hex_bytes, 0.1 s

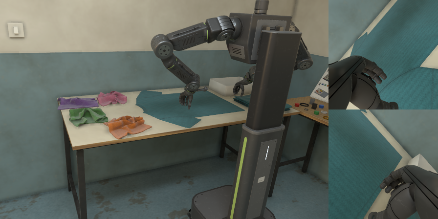R 556 553 1840, 0 100 0, -55 0 84, 46, tips 12 10 104, 18 68 105, 3 69 105, -10 69 102, -23 71 92. L 171 552 1536, 0 100 0, 24 0 -97, 45, tips 13 -11 104, 18 -69 105, 3 -68 105, -10 -69 102, -23 -70 91. Base. Camera 658, 2 36 93, 100 -6 0

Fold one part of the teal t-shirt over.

80F7C989480D8097D46D480080080080080080080080080080080080080080080080286189C7FC7FC81D6FB800800800800800800800800800800800800800800800800800800
